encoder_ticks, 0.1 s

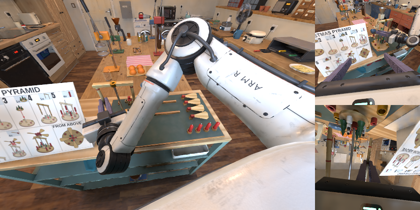R joints 104 -9 -125 113 -160 101 -47, 510 70 190, 98 11 -14, -11 99 0, 11. L joints -21 43 75 138 -70 97 -8, 306 345 261, 65 -51 -56, -54 -83 12, 128. Torso joints 388. Base. Head -21 47. Camera 145 -28 497, 64 -24 -73, -35 -94 0
3235,1942,631,3331,224,3197,1510,11,1809,2542,2899,3617,1253,3154,1954,128,388,0,0,2048,1813,2578

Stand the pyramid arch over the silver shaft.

3215,1932,610,3318,211,3197,1523,0,1809,2542,2898,3617,1253,3154,1954,128,388,0,0,2048,1814,2578
